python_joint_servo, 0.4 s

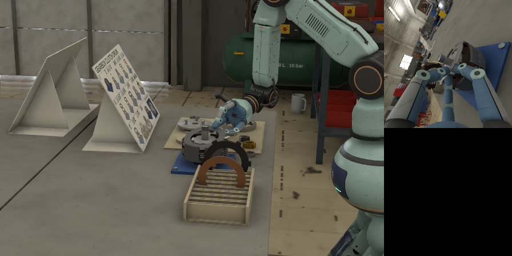R joints 39 42 128 93 83 3, 414 -54 99, 65 73 -20, -12 -17 -98, 7, tips 0 -5 145, 12 9 147, -12 8 146. Torso joints 271. Base. Camera 548 1740 644, -3 -96 -29, -100 3 1
arm.servo_j([0.682, 0.727, 2.240, 1.618, 1.451, 0.045])
arm.gripper.move(0.007)
arm.move_thumb(0.000, -0.005, 0.145)
arm.move_index(0.012, 0.009, 0.147)
arm.move_middle(-0.012, 0.008, 0.146)
torso.move(0.271)
base.move(0.000, 0.000, 0.000)

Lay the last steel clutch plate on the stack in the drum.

arm.servo_j([0.692, 0.724, 2.242, 1.608, 1.454, 0.046])
arm.move_thumb(0.000, -0.006, 0.145)
arm.move_index(0.013, 0.009, 0.147)
arm.move_middle(-0.013, 0.009, 0.146)
